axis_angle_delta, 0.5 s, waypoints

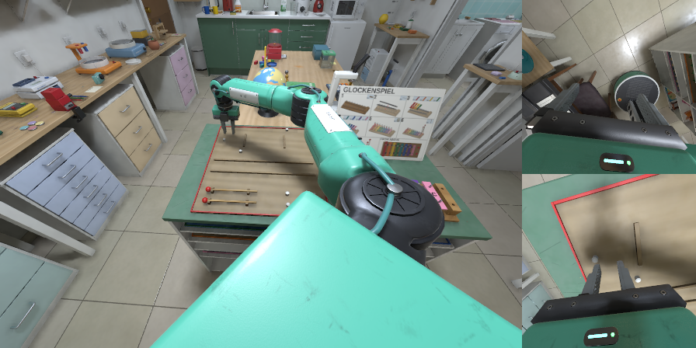R 725 -481 70, -1 0 -100, -79 -61 1, 31. L 443 446 318, 0 0 -100, 0 -100 0, 110. Base. Head -46 48. Camera 109 -57 579, 46 -48 -75, -72 -69 0

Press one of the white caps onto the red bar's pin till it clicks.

right position: 3.0 1.4 -2.5; rotation: -0.09 -0.59 -0.80 0.9
left position: -0.1 0.0 0.0; rotation: -0.42 -0.91 0.02 0.1
base: 0.0 0.0 0.0
